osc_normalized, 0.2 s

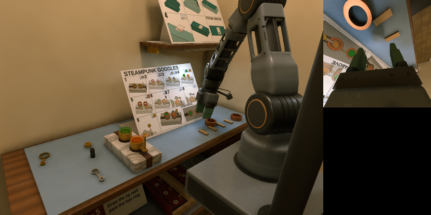R 405 -148 938, 6 14 -99, -92 39 0, 60. Base. Camera -129 553 1291, 71 -60 -36, -64 -77 3

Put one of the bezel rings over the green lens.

[0.003, -0.257, -0.047, -0.132, 0.034, 0.334, -0.27, 0.000, 0.000, 0.000]
